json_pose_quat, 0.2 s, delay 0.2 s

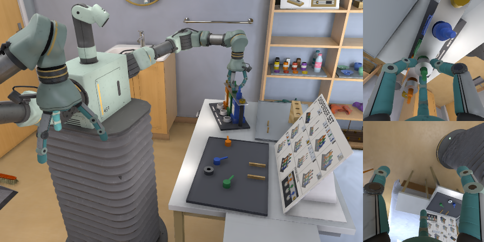R 279 -417 1176, 0 0 -100, 0 100 0, 142, tips 0 -82 147, 71 41 147, -71 41 147. L 465 557 972, 0 0 -100, -11 -99 0, 33, tips 0 24 146, 21 -11 146, -21 -13 146. Base. Camera 764 -868 1537, -35 81 -47, 93 38 -2
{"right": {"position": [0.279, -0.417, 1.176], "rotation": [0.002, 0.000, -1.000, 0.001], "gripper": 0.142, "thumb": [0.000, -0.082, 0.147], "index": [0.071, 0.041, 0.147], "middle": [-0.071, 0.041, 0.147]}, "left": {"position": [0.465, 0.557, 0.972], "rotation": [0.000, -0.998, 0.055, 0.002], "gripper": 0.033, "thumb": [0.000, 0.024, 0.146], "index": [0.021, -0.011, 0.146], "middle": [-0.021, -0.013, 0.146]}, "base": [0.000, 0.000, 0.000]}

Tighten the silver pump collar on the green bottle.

{"right": {"position": [0.278, -0.417, 1.176]}, "left": {"rotation": [0.000, -0.924, 0.383, 0.000], "gripper": 0.034, "thumb": [0.000, 0.026, 0.147], "index": [0.023, -0.012, 0.146], "middle": [-0.022, -0.014, 0.146]}}
